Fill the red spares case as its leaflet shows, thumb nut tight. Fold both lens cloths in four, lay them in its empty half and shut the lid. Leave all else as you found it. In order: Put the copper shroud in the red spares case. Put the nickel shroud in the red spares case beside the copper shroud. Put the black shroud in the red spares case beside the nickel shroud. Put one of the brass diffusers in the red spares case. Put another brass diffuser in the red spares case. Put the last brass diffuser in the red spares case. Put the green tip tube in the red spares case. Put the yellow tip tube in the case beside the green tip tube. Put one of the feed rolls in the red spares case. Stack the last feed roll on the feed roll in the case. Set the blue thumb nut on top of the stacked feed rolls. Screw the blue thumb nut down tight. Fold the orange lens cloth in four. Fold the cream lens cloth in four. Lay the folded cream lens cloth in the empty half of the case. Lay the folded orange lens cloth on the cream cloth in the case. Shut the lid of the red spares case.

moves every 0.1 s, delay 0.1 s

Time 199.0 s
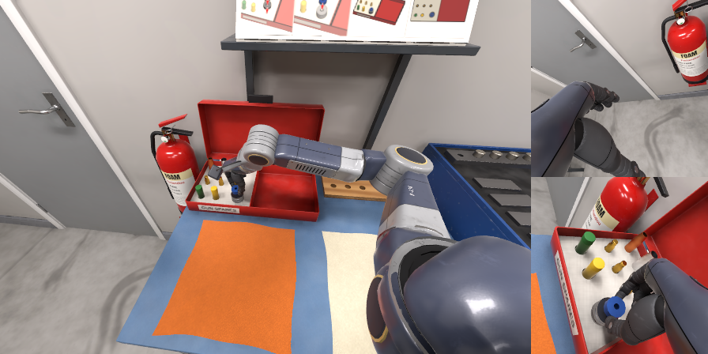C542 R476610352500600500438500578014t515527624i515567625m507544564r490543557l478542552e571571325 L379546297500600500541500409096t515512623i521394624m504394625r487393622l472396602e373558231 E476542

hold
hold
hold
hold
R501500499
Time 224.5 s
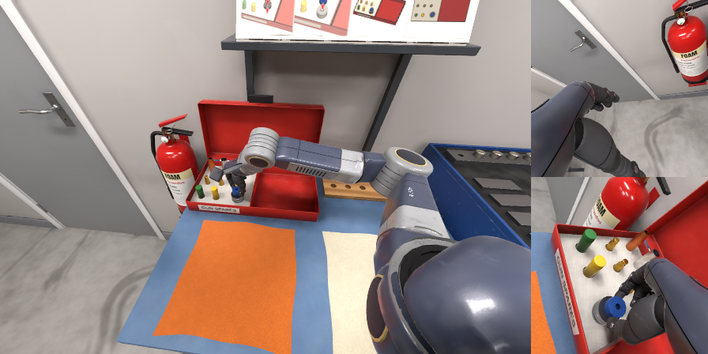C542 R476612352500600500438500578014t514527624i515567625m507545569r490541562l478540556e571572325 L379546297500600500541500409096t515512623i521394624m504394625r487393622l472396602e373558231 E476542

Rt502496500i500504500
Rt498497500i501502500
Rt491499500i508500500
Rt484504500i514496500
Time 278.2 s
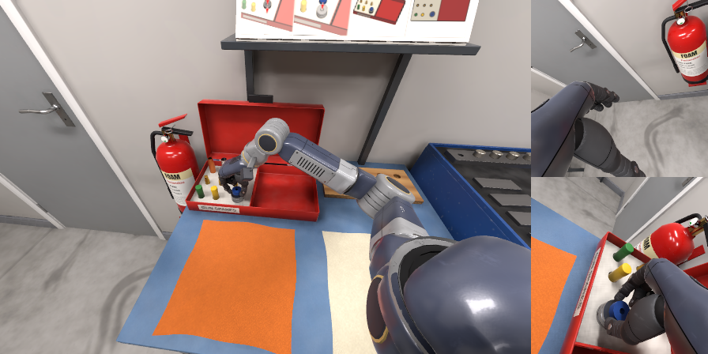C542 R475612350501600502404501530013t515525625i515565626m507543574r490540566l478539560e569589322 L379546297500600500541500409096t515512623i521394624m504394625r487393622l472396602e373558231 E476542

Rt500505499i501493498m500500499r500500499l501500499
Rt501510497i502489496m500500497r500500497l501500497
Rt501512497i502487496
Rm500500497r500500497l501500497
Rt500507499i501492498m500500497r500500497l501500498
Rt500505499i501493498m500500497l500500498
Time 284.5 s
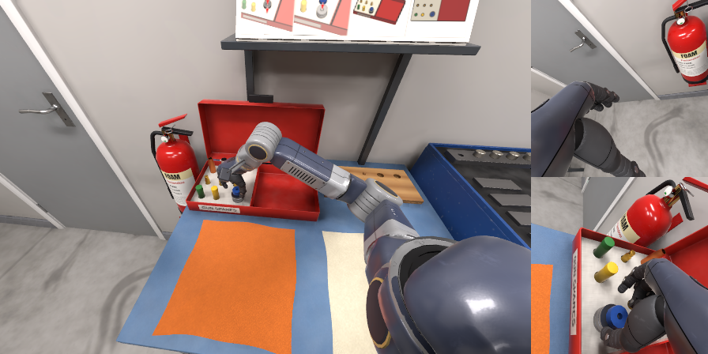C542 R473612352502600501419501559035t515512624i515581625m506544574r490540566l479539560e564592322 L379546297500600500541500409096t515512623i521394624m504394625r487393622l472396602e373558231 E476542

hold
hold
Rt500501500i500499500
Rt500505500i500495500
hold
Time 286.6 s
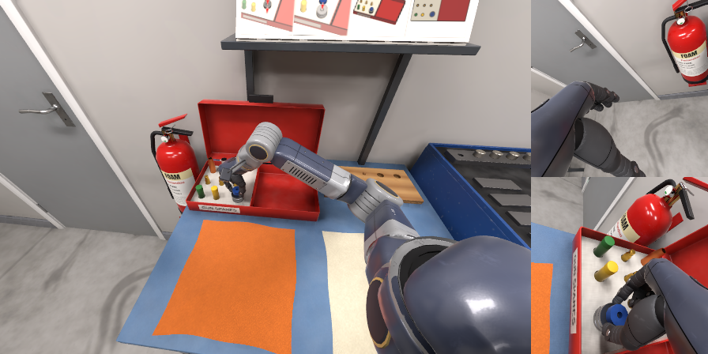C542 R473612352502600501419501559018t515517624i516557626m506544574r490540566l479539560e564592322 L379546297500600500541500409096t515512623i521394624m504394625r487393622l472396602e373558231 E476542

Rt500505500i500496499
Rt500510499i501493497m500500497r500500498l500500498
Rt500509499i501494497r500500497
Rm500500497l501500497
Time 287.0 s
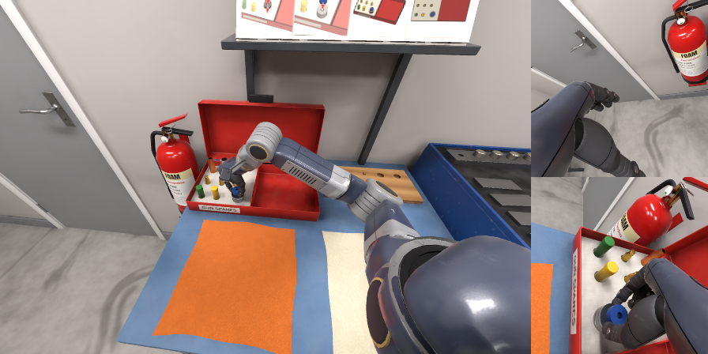C542 R473612352502600501419501559015t515520624i516556626m506544572r490540564l479539558e564592322 L379546297500600500541500409096t515512623i521394624m504394625r487393622l472396602e373558231 E476542

Rm500500497r500500497
Rm500500497r500500497l501501497
Ri501493498m500500497r500500497
Rt500508499m500500497r500500497l500500498
Rm500500497r500501497l500500498
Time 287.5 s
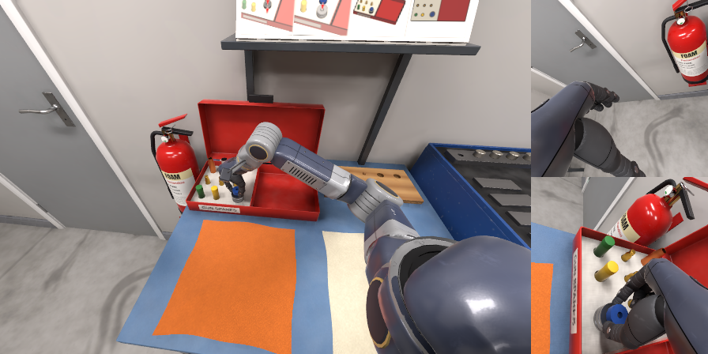C542 R473612352502600500419501559015t516520624i516556625m507544568r490540561l479540555e564592322 L379546297500600500541500409096t515512623i521394624m504394625r487393622l472396602e373558231 E476542

Ri501492497m500500497
Rm500500497l500501498
Rt500509499m500501498r500501498
Rm500501498
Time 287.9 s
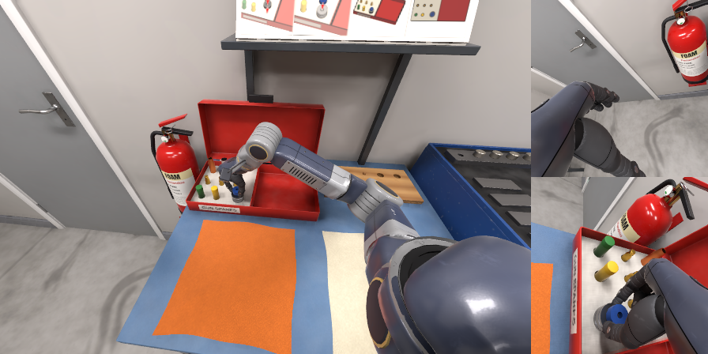C542 R473612352502600500419501559015t516520624i516556625m507545564r490541557l479540552e564592322 L379546297500600500541500409096t515512623i521394624m504394625r487393622l472396602e373558231 E476542

Rl500501499
Rt500509498i501491497r499501499
Rt500510498l500501499
Ri502491497r499502499
R501499499500503500500i502490496
R501499499500507500500
R501499499500510500500t500510498
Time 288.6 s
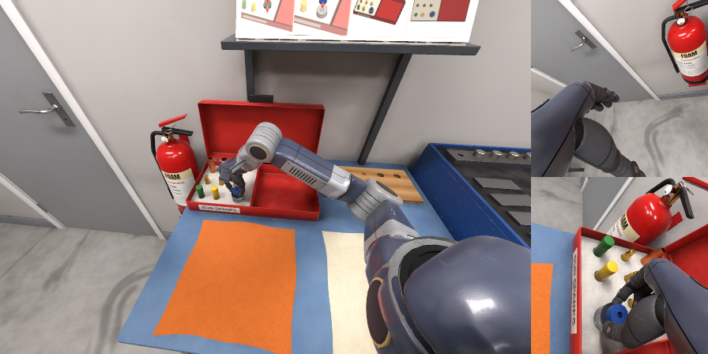C542 R474612352502600500421501562015t515520624i517556625m507545563r489543556l478542551e564592322 L379546297500600500541500409096t515512623i521394624m504394625r487393622l472396602e373558231 E476542

R501499499501511500500t501511498
R500499499501511500500t502511498i501489496
R501499499500511500500t503511498
R501499500500510500500
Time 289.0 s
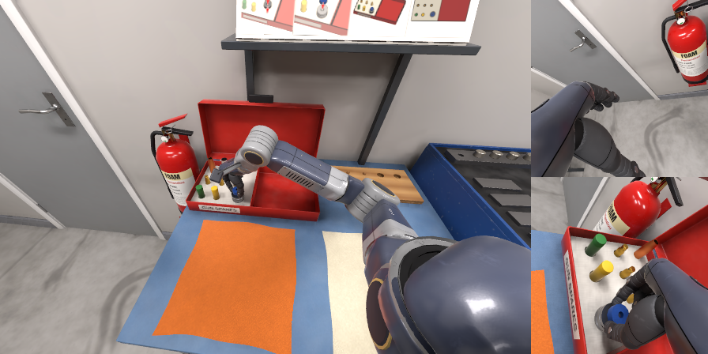C542 R473612352502600501431501572014t514521624i517556625m507545563r489543556l478542551e562592323 L379546297500600500541500409096t515512623i521394624m504394625r487393622l472396602e373558231 E476542

R501499500500510500500t504511498
R502499499500511500500i502489496
R501499499500511500500t504512498
R501499499500511500500
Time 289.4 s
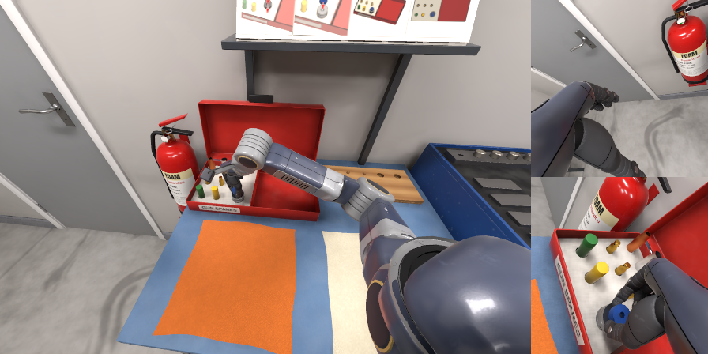C542 R473612352502600500445501583013t515522624i516555625m507545563r489543556l478542551e559592324 L379546297500600500541500409096t515512623i521394624m504394625r487393622l472396602e373558231 E476542

R501499499500500500500t500510498i502486495
Ri502486495
hold
hold
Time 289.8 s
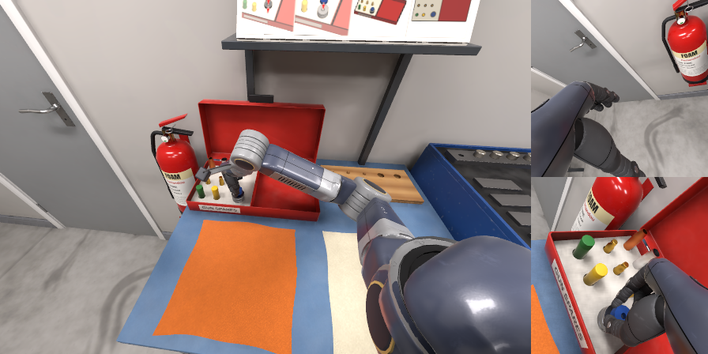C542 R473612352502600500447501585007t518527623i517553625m507545563r489543556l478542551e559592324 L379546297500600500541500409096t515512623i521394624m504394625r487393622l472396602e373558231 E476542

Ri502487495
R501499499500500500500t498507499i502488496
Rt499504499i501494498
Rt501500500i500501500
Rt501498500i500503500
Rt500497500i499504500
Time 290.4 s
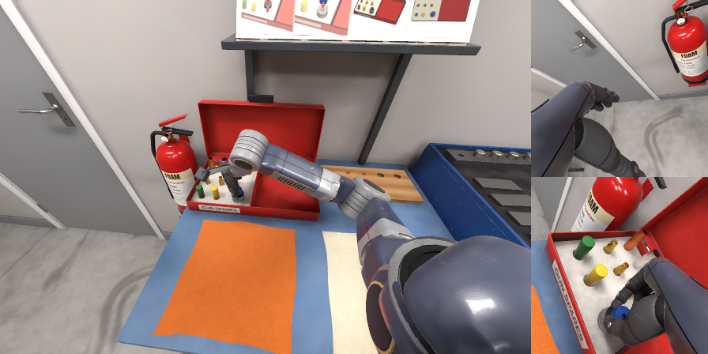C542 R473612352502600500447501585007t518527624i517553625m507545563r489543556l478542551e558592324 L379546297500600500541500409096t515512623i521394624m504394625r487393622l472396602e373558231 E476542

R502500500t499496500i499504500
Rt499491500i499515500m500499503r500498502l500499502
Rt498484500i499527499m500498504r500499504l500499503
Rt498486501i499524500m500499508r500498507l501497504
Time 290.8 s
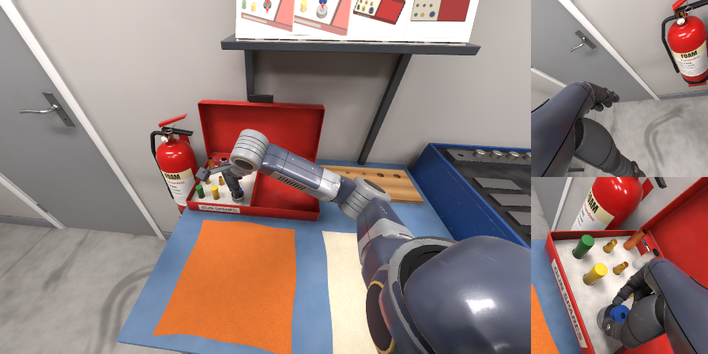C542 R473612352502600500447501585015t518522624i516559625m507545563r490543556l478541551e558592324 L379546297500600500541500409096t515512623i521394624m504394625r487393622l472396602e373558231 E476542

Rt498493500i499513500l501499505
Rt499500500i500502500m500500506r500500504
Rt499503500i500499500r500500502l500500503
Rm499500503r500500502
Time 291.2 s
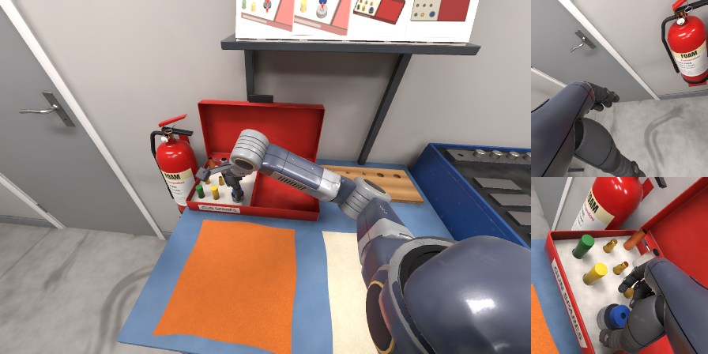C542 R473612352502600500447501585038t516510624i515582625m507543572r490541563l478539557e558592324 L379546297500600500541500409096t515512623i521394624m504394625r487393622l472396602e373558231 E476542

Rl500500502
Rt500501500m500500501r500500502
Rr500499501l501500501
R501499499
hold
R501499499500492500500
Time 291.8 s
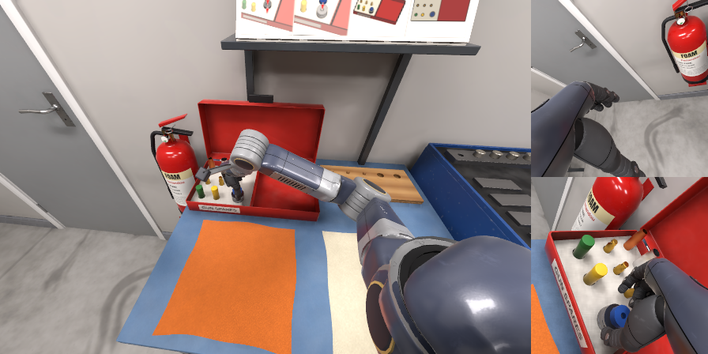C542 R473612352502600500447501585035t515512624i515581625m506543574r490540566l479539559e558592324 L379546297500600500541500409096t515512623i521394624m504394625r487393622l472396602e373558231 E476542

R501500499500479500500
R502500499500472500500
R503499500500478501500
R502499500500490501500
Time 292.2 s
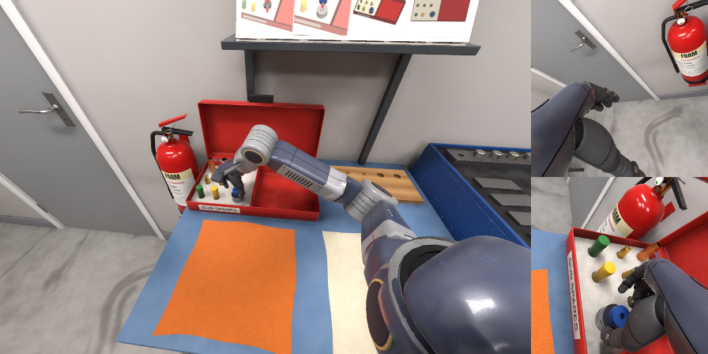C542 R473612352502600500424501565035t515512624i515581625m506543574r490540566l479539559e562593322 L379546297500600500541500409096t515512623i521394624m504394625r487393622l472396602e373558231 E476542

hold
R501500499
R501499499500500500500
hold
hold
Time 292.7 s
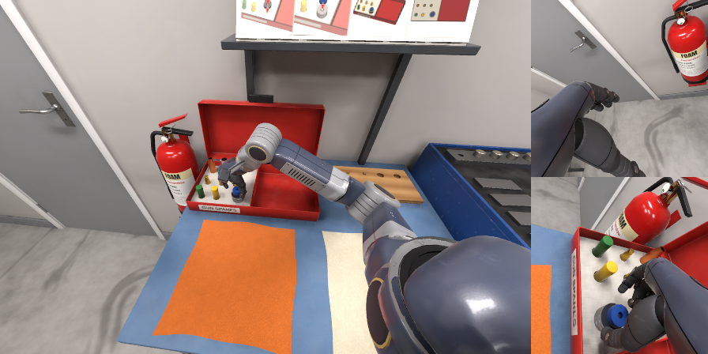C542 R473612352502600500421501561035t515512624i515581625m506543574r490540566l479539559e563594322 L379546297500600500541500409096t515512623i521394624m504394625r487393622l472396602e373558231 E476542

R501500500i500499500
Rt500505500i500495500
hold
Ri500495500
Rt500504500i500496500
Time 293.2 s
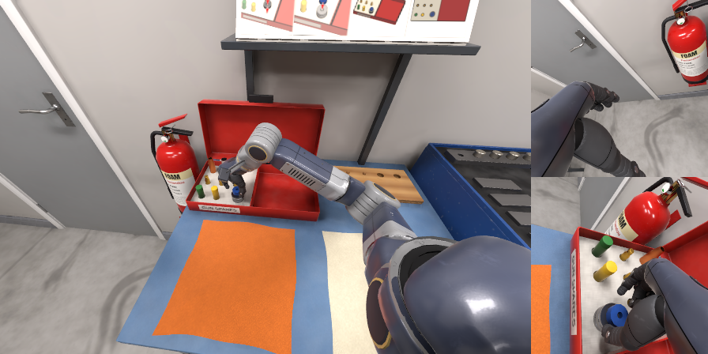C542 R473612352502600500421501561028t515516624i515577625m506543574r490540566l479539559e563594322 L379546297500600500541500409096t515512623i521394624m504394625r487393622l472396602e373558231 E476542

Ri500496500
Rt500504500i500496500
Rt500499500i500496500
Ri500496500
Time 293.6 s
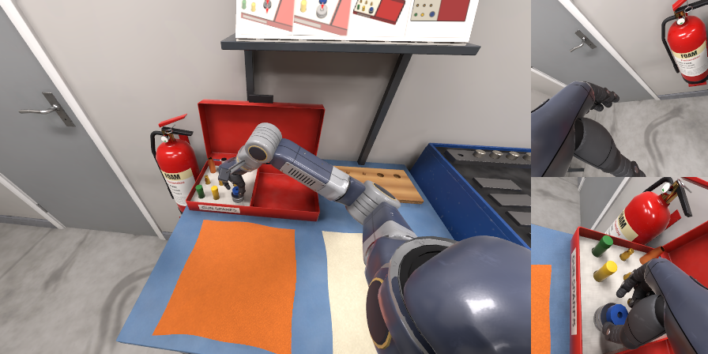C542 R473612352502600500421501561024t515519624i515572625m506543574r490540566l479539559e563594322 L379546297500600500541500409096t515512623i521394624m504394625r487393622l472396602e373558231 E476542

Ri500496500
Ri500496500
Ri500496500
Ri500496500
Ri500496500
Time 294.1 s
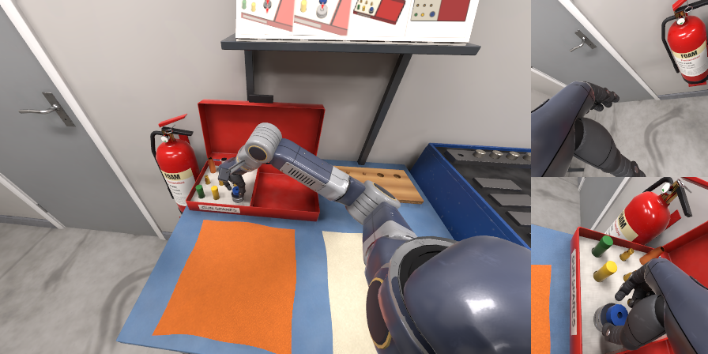C542 R473612352502600500421501561022t515517624i515566625m507543574r490540566l479539559e563594322 L379546297500600500541500409096t515512623i521394624m504394625r487393622l472396602e373558231 E476542

Ri500496500
Ri500496500
Ri500496500
Ri501496500
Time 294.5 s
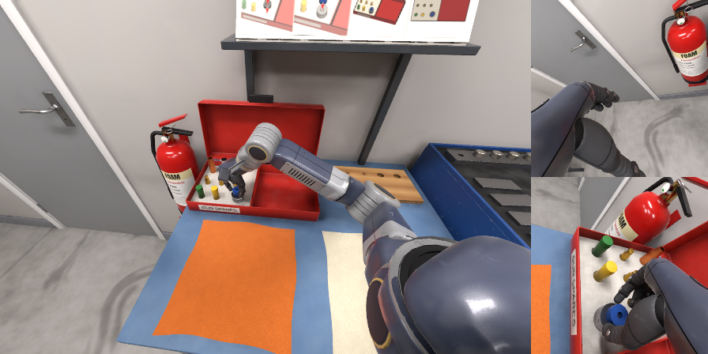C542 R473612352502600500421501561020t515517624i515562625m507543574r490540566l479539559e563594322 L379546297500600500541500409096t515512623i521394624m504394625r487393622l472396602e373558231 E476542

Ri501496500
Ri501496500
Ri500496500
Ri500496500
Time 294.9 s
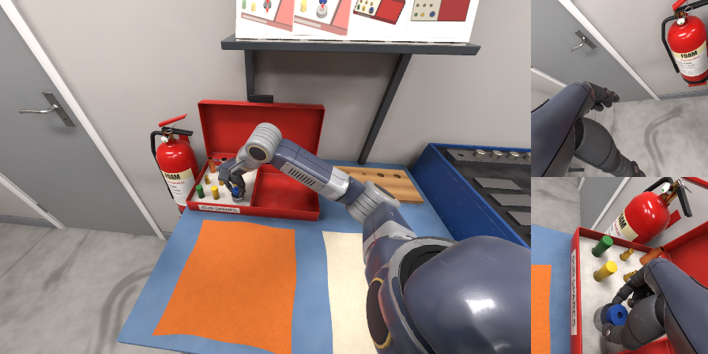C542 R473612352502600500421501561018t515517624i516557626m507543574r490540566l479539559e563594322 L379546297500600500541500409096t515512623i521394624m504394625r487393622l472396602e373558231 E476542

Rt500507499i500496498
Rt501514498i502490496m500500497r500501498l500500498
Rt501515498i502488495r500500497l501500497
R501499499t501515498m500500497
Rt501515497i502487495m500500497r500500497l501501497
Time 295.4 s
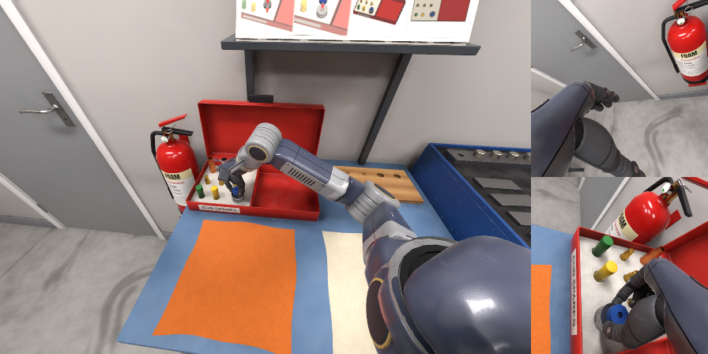C542 R473612352502600500421501561014t515521624i516556625m507543572r490540564l479539557e563594322 L379546297500600500541500409096t515512623i521394624m504394625r487393622l472396602e373558231 E476542

Rm500500497r500500497
Rt501516497i503486495m500500497l500500498
Rm500500497r500501497l500500498
Ri502485494m500500497l500500498
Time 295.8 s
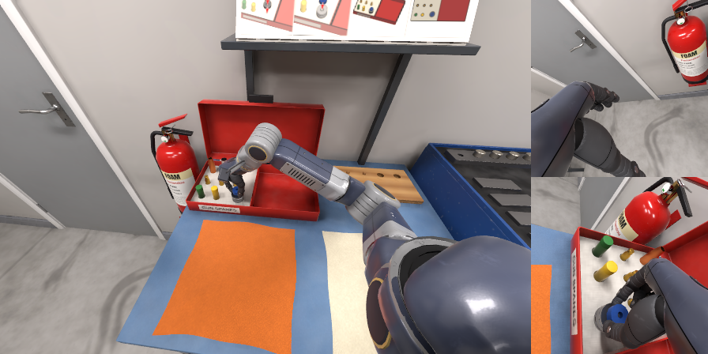C542 R473612352502600500421501561013t516521624i517555625m507544568r490540561l479540555e563594322 L379546297500600500541500409096t515512623i521394624m504394625r487393622l472396602e373558231 E476542

Rt501518496i502483493m500500497r500501497l500501498
Rt501521495i503481492m500500497l500501498
Ri503481491r500501498
Rt501523494i501480490m500501498l500501499
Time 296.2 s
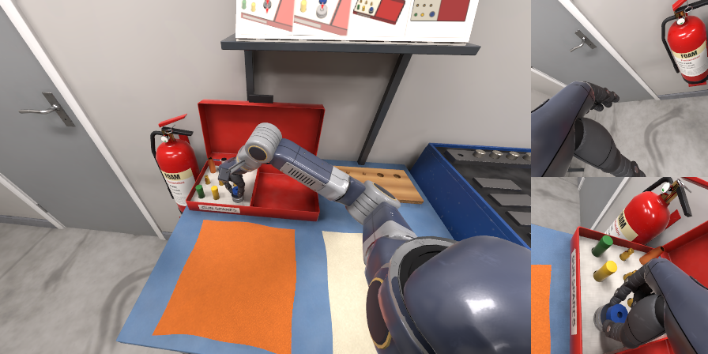C542 R473612352502600500421501562012t516521624i521554625m507544564r490541557l478541552e563594322 L379546297500600500541500409096t515512623i521394624m504394625r487393622l472396602e373558231 E476542

Rt501526493i501477489r500501499
Rt503529491i505475487m500501499r500501499
hold
hold
R502499500500503500500
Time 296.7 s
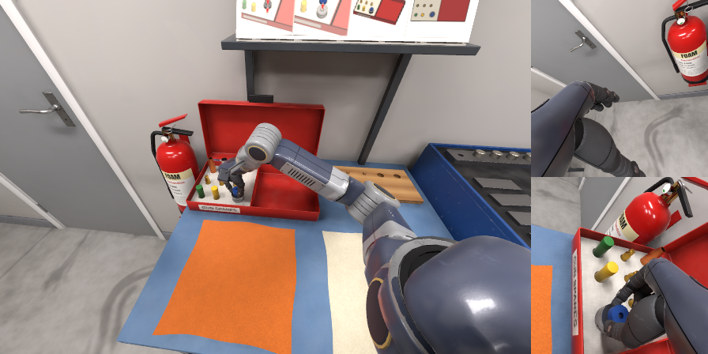C542 R473612352502600500421501561012t515522624i517554625m507545563r490542556l478542551e563594322 L379546297500600500541500409096t515512623i521394624m504394625r487393622l472396602e373558231 E476542

R501499500500507500500
R501499500500510500500
R501499500500511500500
R501499499501511500500
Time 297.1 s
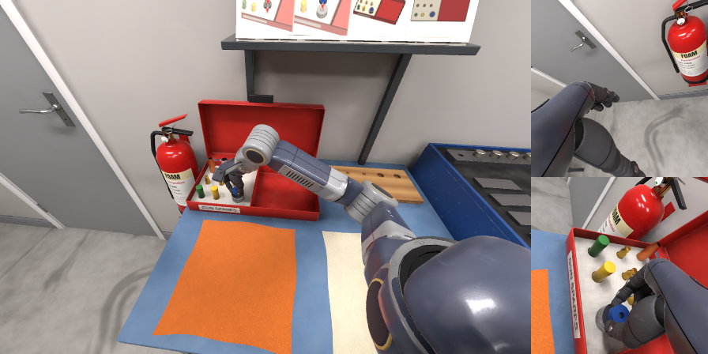C542 R473612352502600500428501570012t513522624i517554625m507545563r490542556l478542551e562594322 L379546297500600500541500409096t515512623i521394624m504394625r487393622l472396602e373558231 E476542

R501499499501511500500
R501499499500511500500
R501499499500511500500t508527492
R501499500500511500500
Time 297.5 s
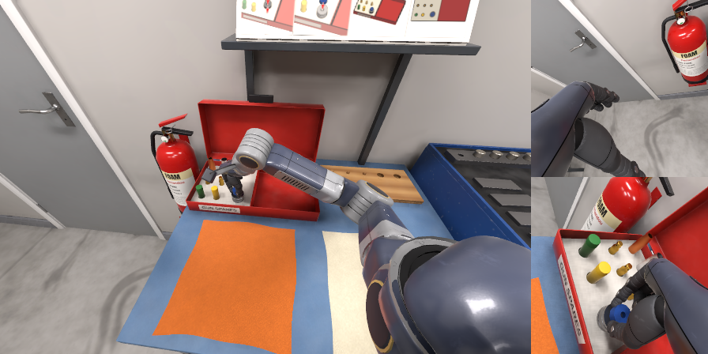C542 R473612352501600500442501582011t510523624i517554625m507545563r490542556l478542551e559594323 L379546297500600500541500409096t515512623i521394624m504394625r487393622l472396602e373558231 E476542

R502499500500511500500t511527492
R501499499500511500500
R501499499500511500500
R501499499500509500500
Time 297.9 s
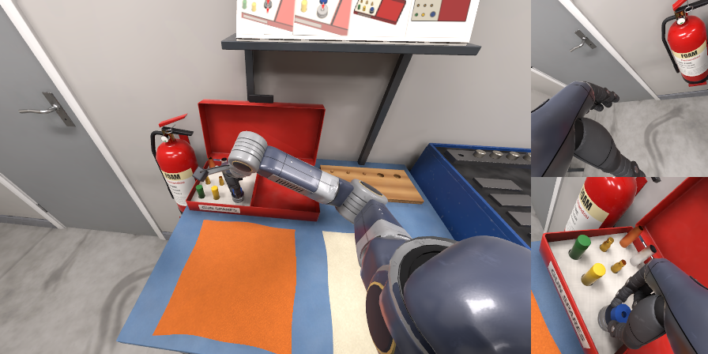C542 R473612352501600500454501589007t514527623i517552624m507545563r490542556l478542551e557594323 L379546297500600500541500409096t515512623i521394624m504394625r487393622l472396602e373558231 E476542

R503499500500506499500t501519494i504474488
R502499500500504499500t498514495i504478490
R501499499500503500500t498515494i504478489
R502500499500503500500t495499503i499504502m500499512r500498510l501497508
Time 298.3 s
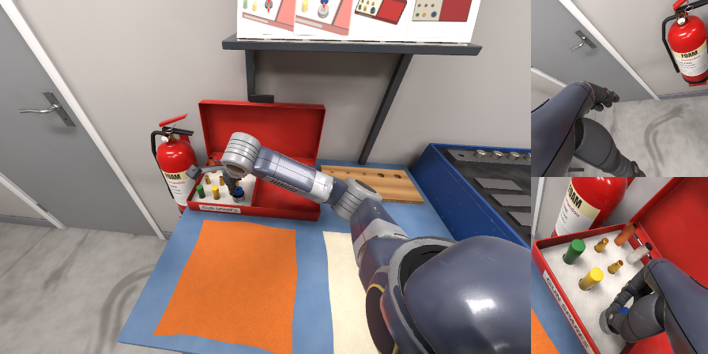C542 R472612352501600500463501593000t520537622i518546624m507545563r490542556l478542551e554593324 L379546297500600500541500409096t515512623i521394624m504394625r487393622l472396602e373558231 E476542

R502500499500504500500
R501500499500504499500t496501502i499504501
R501501500500503499500t497504500
R501501500500503500500t497505500
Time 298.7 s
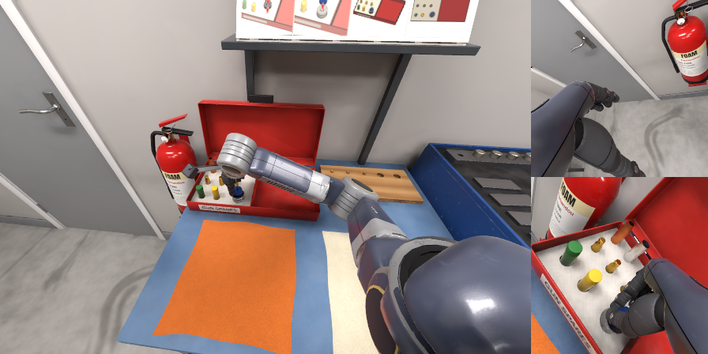C542 R472612352502600500468500595000t518537624i517550625m507544574r490540566l479539559e552593325 L379546297500600500541500409096t515512623i521394624m504394625r487393622l472396602e373558231 E476542

R501500500500505500500
R501500500500508500500t498506500
R501500501500510500500t498505498i500498499m500500499
R501499500500511500500t498502499i500501501m500500498r500500499l500501499
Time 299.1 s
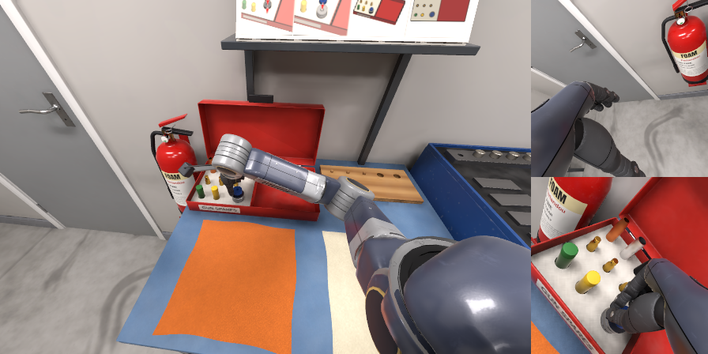C542 R472612352501600500477501597000t517538626i517550625m507544575r490540566l479539559e550593325 L379546297500600500541500409096t515512623i521394624m504394625r487393622l472396602e373558231 E476542

R500499499500511500500m500500499l500501500
R500499499500511500500t500518493i503486494m500500499l500500499
R500499500500510500500t502530486i506472485m500500497r500500497l500500497
R500499500500510500500l501500497
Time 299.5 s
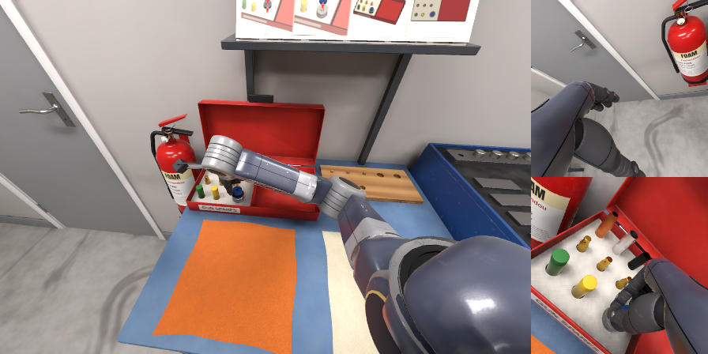C542 R471612352502600499494501600000t517540624i517550625m507544573r490540565l479539558e545592326 L379546297500600500541500409096t515512623i521394624m504394625r487393622l472396602e373558231 E476542

R501499499500498500500m500500497r500500497
Rm500500497r500500497l501501498
R502500499m500500497l500501498
Rm500500497r500500497l500500498
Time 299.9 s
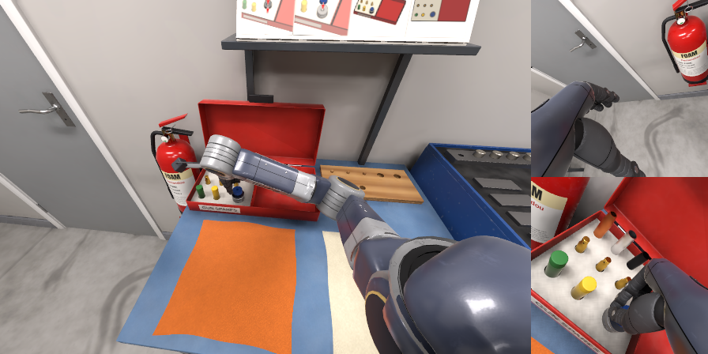C542 R471612352502600499494501600000t516541624i517549625m507544569r490540561l479540555e544592326 L379546297500600500541500409096t515512623i521394624m504394625r487393622l472396602e373558231 E476542

Rm500500497r500500497l500500498
Rt502525488i505475487
Rt501510495i502491495m500500501r500500501l500500501
Rt499484501i499517501m500500506r500500506
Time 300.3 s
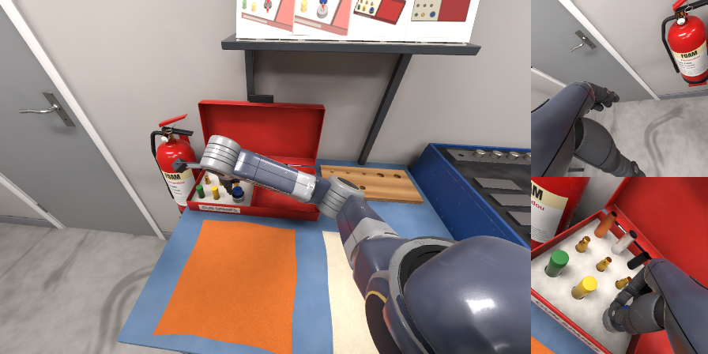C542 R471612352502600499494501600000t516541624i517550625m507544566r490540558l479540553e544593326 L379546297500600500541500409096t515512623i521394624m504394625r487393622l472396602e373558231 E476542

Rt499473501i498530501r500500505l500499505
Rt499475501i498528501m499500506
Rt500483500i499518500m499500502r500500502l500500504
Rm500500502r500500502l500500502
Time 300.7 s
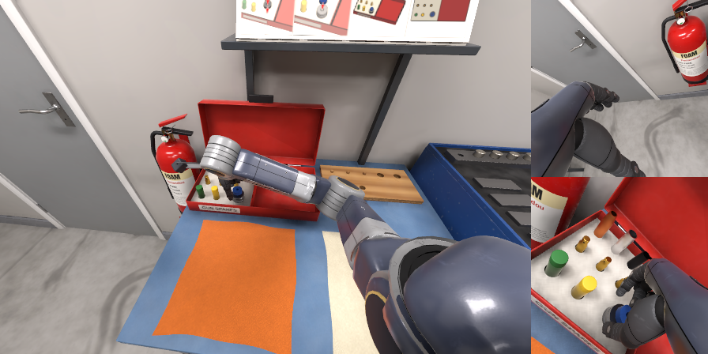C542 R471612352502600499494501600028t515517625i515577626m506544573r490540563l479539557e544593326 L379546297500600500541500409096t515512623i521394624m504394625r487393622l472396602e373558231 E476542

Rt500497500l500500502
Rr500500502
Rm500500501
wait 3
R501499500500496500500
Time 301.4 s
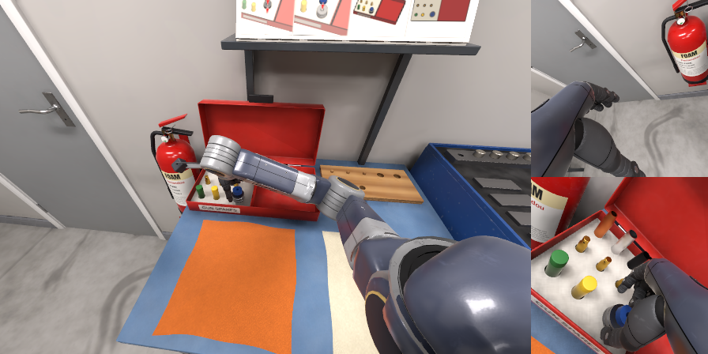C542 R471612352502600499494501600035t515512625i515581626m506544574r491540566l478539560e544593326 L379546297500600500541500409096t515512623i521394624m504394625r487393622l472396602e373558231 E476542

R502499501500485500500
R504500501500474500500
R505500502500470500500
R504499502500469501500
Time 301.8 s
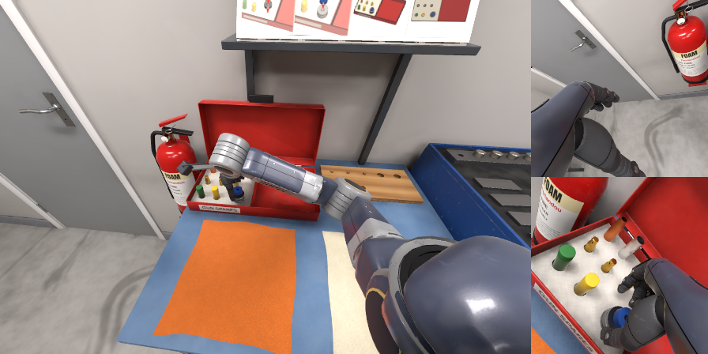C542 R472612353502600499473501596035t515512625i515581626m506544574r491540566l478539560e550594325 L379546297500600500541500409096t515512623i521394624m504394625r487393622l472396602e373558231 E476542

R502499502500469501500
R502499502500469500500
R502499501500469500500
R502499500500470501500
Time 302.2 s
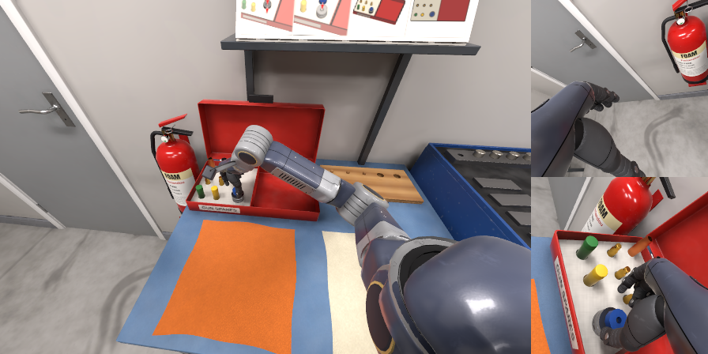C542 R473612354502600500428502570036t516512625i515581626m506544574r491540566l478539560e560596322 L379546297500600500541500409096t515512623i521394624m504394625r487393622l472396602e373558231 E476542

R502500501500474501500
R502500501500485500500t497502499
R501499501500495500500
R501499499t498503499
